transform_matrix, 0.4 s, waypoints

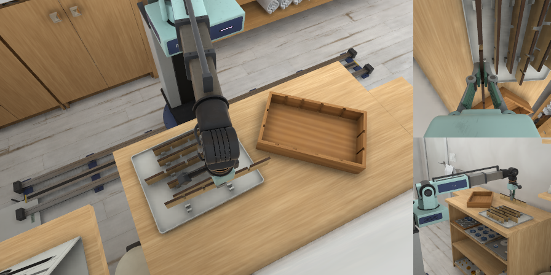R 721 -174 126, 0 0 -100, -100 1 0, 5. Base. Camera 932 -279 831, -44 16 -88, 41 91 -4
matrix: -0.011 -1.000 -0.001 0.721 -1.000 0.011 -0.003 -0.174 0.003 0.001 -1.000 0.126; gripper: 0.005
base: 0.000 0.000 0.000

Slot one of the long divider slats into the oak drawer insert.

matrix: -0.358 -0.934 0.006 0.709 -0.933 0.359 0.016 0.003 -0.017 0.000 -1.000 0.132; gripper: 0.000
